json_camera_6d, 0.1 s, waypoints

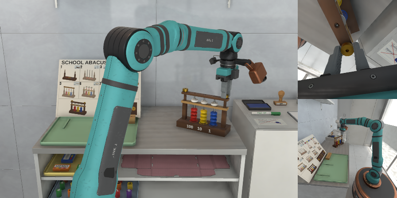R 327 -19 1403, 0 95 31, 65 -24 72, 25. Camera 599, 0 -95 -31
{"arm": {"position": [0.327, -0.019, 1.403], "rotation": [-0.763, -0.202, 0.614, 0.646, -0.239, 0.725], "gripper": 0.025}}

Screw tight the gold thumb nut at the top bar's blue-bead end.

{"arm": {"position": [0.326, -0.020, 1.402], "rotation": [-0.071, -0.311, 0.948, 0.997, -0.023, 0.067], "gripper": 0.000}}
